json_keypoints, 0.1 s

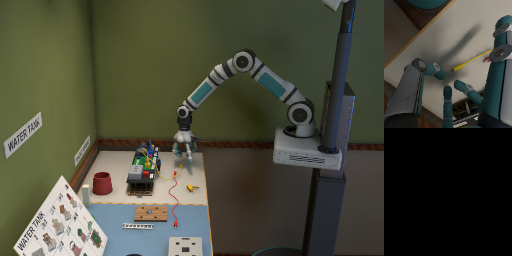R 632 -58 57, 0 0 -100, 97 23 0, 24, tips 0 -20 133, 113 -37 129, 12 16 133, -12 16 133, -113 -37 129. Base. Camera 165 1856 902, 21 -92 -33, -97 -23 3
{"arm": {"points": [632.2, -58.2, 177.0, 610.4, -62.8, 57.0, 653.6, -52.7, 57.0], "thumb": [0.0, -20.3, 133.0], "index": [112.9, -36.7, 128.9], "middle": [11.6, 16.3, 133.2], "ring": [-12.3, 16.1, 132.9], "little": [-113.0, -36.9, 129.0]}, "base": [0.0, 0.0, 0.000]}

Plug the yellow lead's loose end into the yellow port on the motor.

{"arm": {"points": [633.3, -54.7, 173.2, 611.4, -59.2, 53.2, 654.7, -49.5, 53.1], "index": [112.6, -36.5, 128.7], "middle": [11.5, 16.2, 133.3], "ring": [-12.3, 15.9, 132.9], "little": [-113.1, -36.9, 129.3]}}
